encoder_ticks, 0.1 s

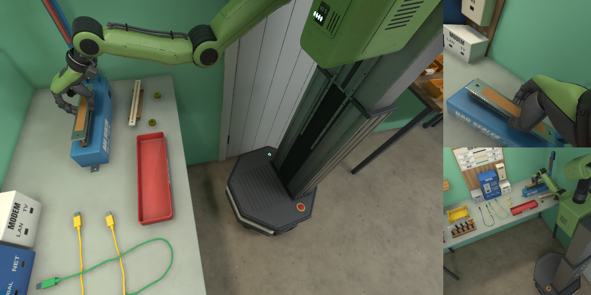R joints 46 4 64 -73 7, 717 -202 934, 0 2 -100, 99 -15 0, 29, tips 15 25 124, 23 69 125, 6 69 125, -11 43 56. Torso joints 728. Base. Camera 514 355 1419, -23 -50 -84, -93 36 4
2575,2096,2775,1212,2126,29,15,25,124,23,69,125,6,69,125,-11,43,56,728,0,0,2048

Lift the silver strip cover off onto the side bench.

2564,2100,2818,1180,2128,14,16,41,120,22,60,123,6,60,123,-11,43,56,728,0,0,2048
